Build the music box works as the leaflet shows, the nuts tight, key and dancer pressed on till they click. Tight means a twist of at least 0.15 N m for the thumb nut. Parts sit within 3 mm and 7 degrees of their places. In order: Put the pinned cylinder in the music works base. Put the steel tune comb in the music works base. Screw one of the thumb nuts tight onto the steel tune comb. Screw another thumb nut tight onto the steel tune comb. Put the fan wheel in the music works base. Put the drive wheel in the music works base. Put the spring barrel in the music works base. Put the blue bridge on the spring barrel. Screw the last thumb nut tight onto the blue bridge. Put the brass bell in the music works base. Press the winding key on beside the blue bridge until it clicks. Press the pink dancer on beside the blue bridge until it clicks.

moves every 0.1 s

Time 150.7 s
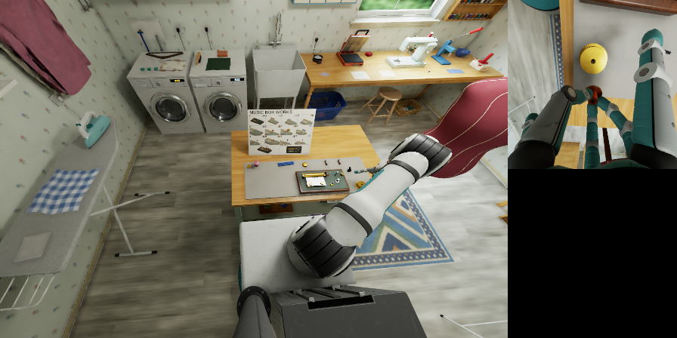C558 R675713368501600500569499572011t500488646i601467639m509512646r491511646l399467638e613590320

R450481512499495501500l507502504
R448487512500494501500
R447491512500494501500l507502504
R447494512500494501500
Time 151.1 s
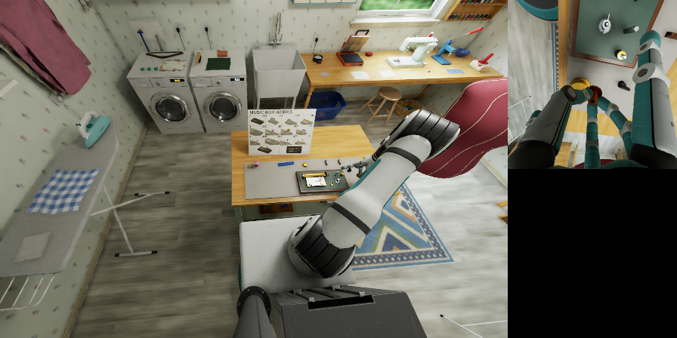C558 R652706373501600500563499578011t500488646i600467640m509512646r491511646l406469642e602574322

R446497513500493501500l505502503
R447499512500493501500
R453501511499493501500
R460503509499494500500
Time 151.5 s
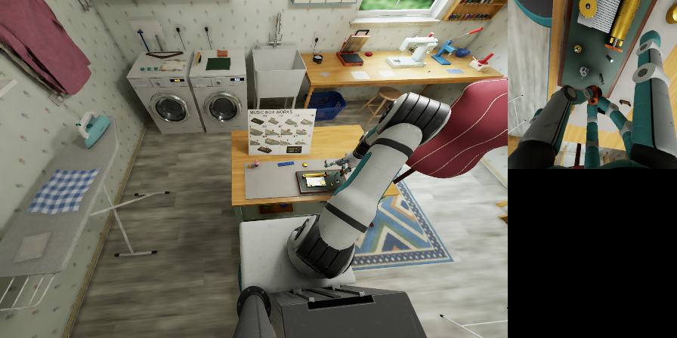C558 R629705377500600500554500584011t500488646i600467640m509512646r491511646l410471645e591566326

R469504508500495500500
R476505506500496501500
R484505505500497501500
R491506504
